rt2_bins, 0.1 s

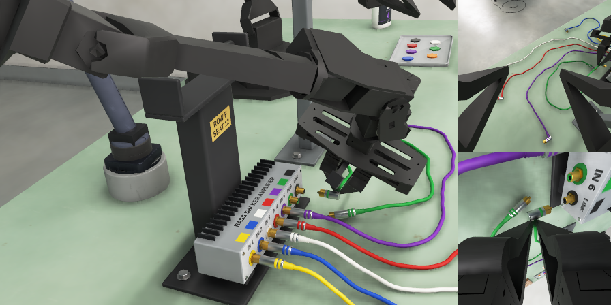R 330 -10 53, -31 43 -85, -91 12 40, 6. L 412 274 214, 56 -57 -61, -71 -70 0, 66. Camera 458 -606 428, -38 80 -46, 92 38 -10

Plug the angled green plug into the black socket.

0 128 128 128 128 128 128 249 128 128 128 128 128 128 0
